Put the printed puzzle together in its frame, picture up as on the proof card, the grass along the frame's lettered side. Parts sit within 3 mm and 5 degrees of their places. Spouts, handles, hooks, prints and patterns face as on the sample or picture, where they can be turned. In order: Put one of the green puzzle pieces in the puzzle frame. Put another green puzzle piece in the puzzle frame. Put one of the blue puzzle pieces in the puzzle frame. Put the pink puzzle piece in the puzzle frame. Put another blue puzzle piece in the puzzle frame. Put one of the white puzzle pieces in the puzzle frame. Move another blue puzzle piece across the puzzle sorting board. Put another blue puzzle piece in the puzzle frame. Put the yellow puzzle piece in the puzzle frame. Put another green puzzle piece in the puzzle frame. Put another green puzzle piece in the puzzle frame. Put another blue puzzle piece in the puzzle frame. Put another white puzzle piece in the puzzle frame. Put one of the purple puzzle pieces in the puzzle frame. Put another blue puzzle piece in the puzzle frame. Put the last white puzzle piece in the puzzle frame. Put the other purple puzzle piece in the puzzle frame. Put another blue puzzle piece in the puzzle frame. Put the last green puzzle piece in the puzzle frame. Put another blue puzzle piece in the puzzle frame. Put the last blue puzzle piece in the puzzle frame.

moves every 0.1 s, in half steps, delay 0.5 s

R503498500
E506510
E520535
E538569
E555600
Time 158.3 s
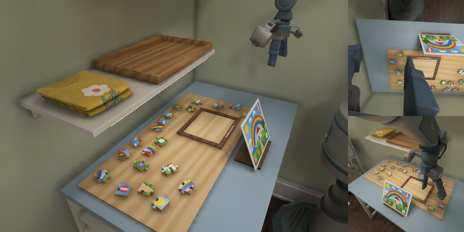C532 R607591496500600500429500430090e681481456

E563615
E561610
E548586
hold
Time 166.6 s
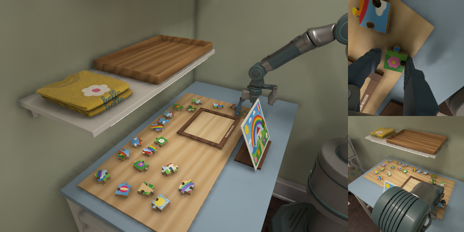C532 R601669513500600500596500472057e663546471

R502494499498500501490
R502488499
R502476499
R502466499
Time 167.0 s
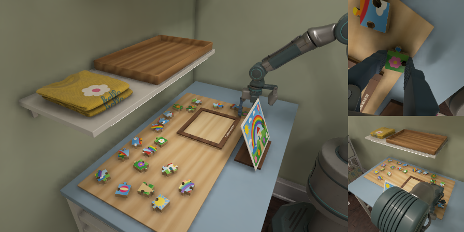C532 R601669513500600501596500472044e663546471

R489460491500490500500
R465462475500476500500
R434466454500456500500
R408472432500436500500
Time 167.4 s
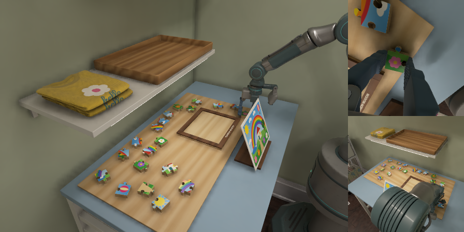C532 R600667513500600500596500472044e664546470

R395478416500424500500
R393486409498420502500
R395494405497420504500
R396502403499420504500
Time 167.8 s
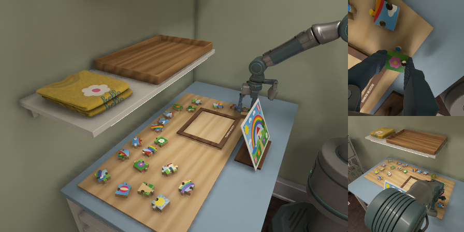C532 R596660510500600500598500483044e663545467

R401508400499424502500
R410514401499428502500
R430518417499442501500
R457516442500462503500
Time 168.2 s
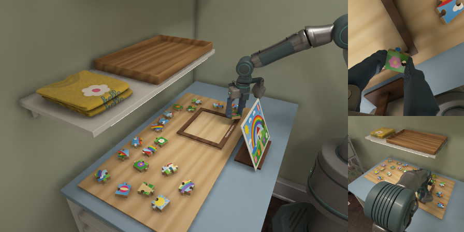C532 R574656493501600500593499536044e652550462

R481510470500482503500
R495502489
hold
hold
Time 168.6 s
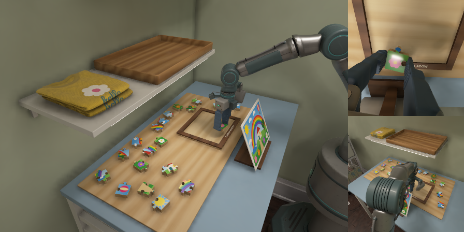C532 R554659473501600500562499579044e639558455

hold
hold
hold
hold
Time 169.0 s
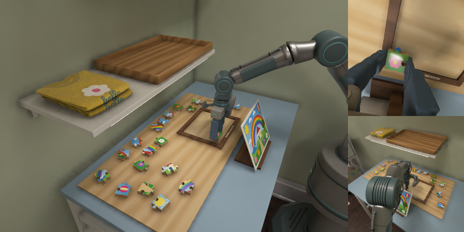C532 R550661467500600500552500586044e637560453

R503496501
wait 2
R503504501
R504512500
R504516500
R503514501
R503512501
R503508501
R503506501
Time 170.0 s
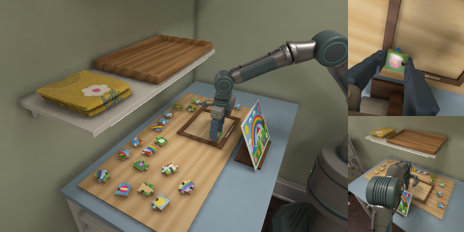C532 R550662467500600500552500586044e636560454

R502504499
hold
hold
hold
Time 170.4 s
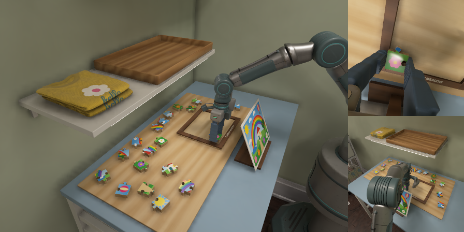C532 R550665467500600500552500586044e635561454

R503498501500498500513
hold
R503498501500500500500
hold
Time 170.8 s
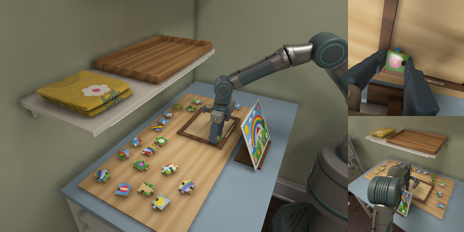C532 R550666467500600500552500586044e635561454

hold
hold
R503492501
R504486502
R504476502
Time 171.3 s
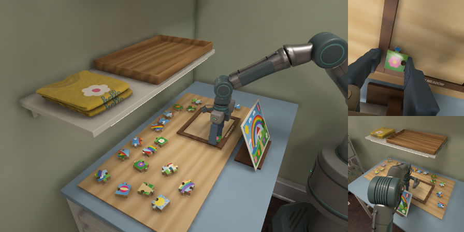C532 R550666467500600500551500586057e635561454

R503468501
R494470517502502503500
R479482547508504509500
R460492585513508513500
R443496613518510517500
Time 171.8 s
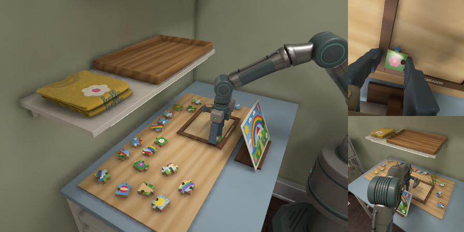C532 R550664468500600500551500586057e636561454

R432500628520512520500
R427500632520514523500
R427500633519514524500
R425500634519512523500
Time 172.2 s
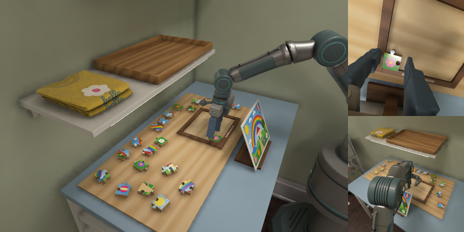C532 R545660477495600505554499584057e636561456

R426500633518512524500
R424498633516512523500
R430494625514512522500
R438492614512510519500
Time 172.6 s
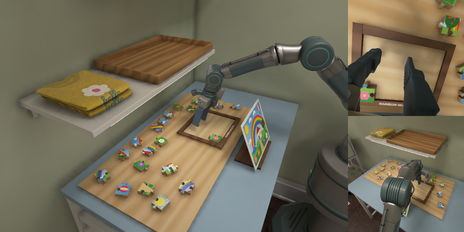C532 R531661504482597519562496578057e629570465

R453490587509506513500
R472492552504504507500
R489492523
hold
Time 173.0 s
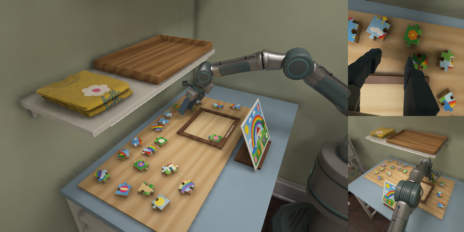C532 R515661531471591530569498572057e621585476

hold
hold
hold
hold
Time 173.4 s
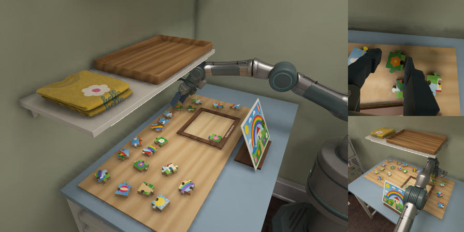C532 R508660544467588534572500570057e617599482

hold
R506496497
hold
R503496497
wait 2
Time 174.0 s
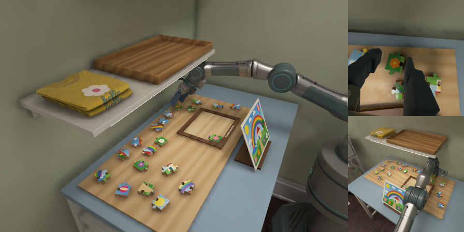C532 R508660543467588535572500570057e617599482

R506506500
R506518500
R504524499
R504524499
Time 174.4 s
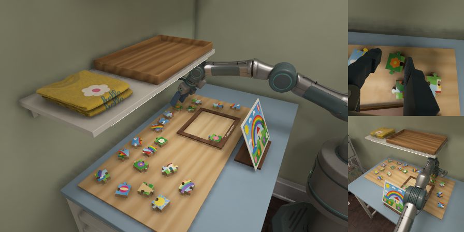C532 R508660543467588535572500570057e617599482

R504518499
R503510500
R503504500
hold
